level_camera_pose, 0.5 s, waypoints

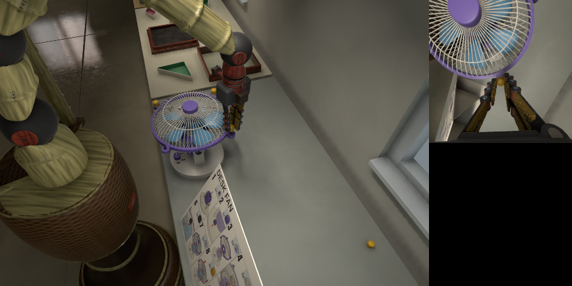R 23 658 662, -4 100 5, 78 0 63, 17. Base. Camera 1684, -3 75 66, 100 5 0
R506665416496600505578500563017 B500500500

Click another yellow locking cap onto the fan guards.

R506667416495600505578500563007
